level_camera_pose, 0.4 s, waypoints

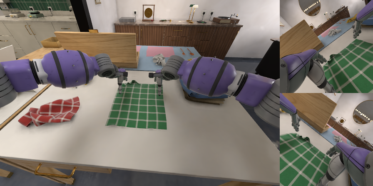R 102 382 483, -2 99 10, -4 -10 99, 96, tips 15 -9 124, 21 102 125, 4 103 125, -13 103 122. L -97 382 496, 4 99 9, -17 10 -98, 95, tips 15 9 124, 21 -100 126, 4 -103 125, -12 -104 122. Base. Head 4 42. Camera 1259, 0 67 74, 100 0 0
R525595371498599510496490599096t500500500i500500500m500500500r500500500 L476596374504599509483510402095t500500500i500500500m500500500r500500500 B500500500 E500500

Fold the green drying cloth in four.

R523603362497600502501498600096t500497499i500503499m500503499r501504500 L476603365504600501488502401096t501503499i500494498m500497500r500498500
